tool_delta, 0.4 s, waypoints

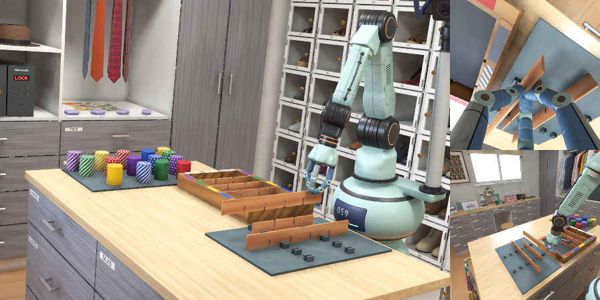R 330 485 1838, -20 97 -10, 57 3 -82, 0, tips 0 -9 146, 4 4 145, -5 4 145. Base. Camera 601, 2 20 98, 100 -10 0

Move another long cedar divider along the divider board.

R509484538500500500533t500527482i471481472m530481471 B500500500
